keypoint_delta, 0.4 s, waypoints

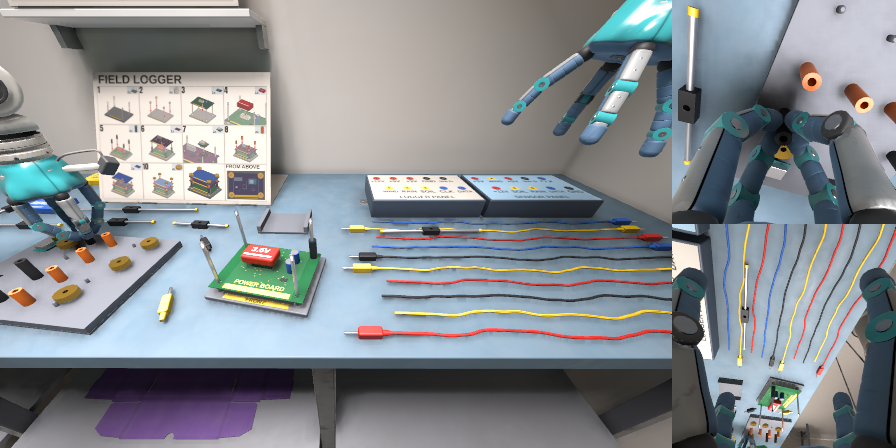R 303 63 302, -18 98 -4, -54 -13 -83, 126, tips 0 -73 123, 72 0 123, 0 72 123, -72 0 123. L -435 227 310, -1 100 0, 89 0 -45, 6, tips 0 10 123, 11 0 123, 0 -9 124, -9 0 123. Base. Head 0 34. Camera 269, 0 57 82, 100 0 0

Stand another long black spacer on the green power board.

R500500500499500500501501499i500500500r500500500 L501494500494501503505500497t500491495i487500493m500514491r514500492 B500500500
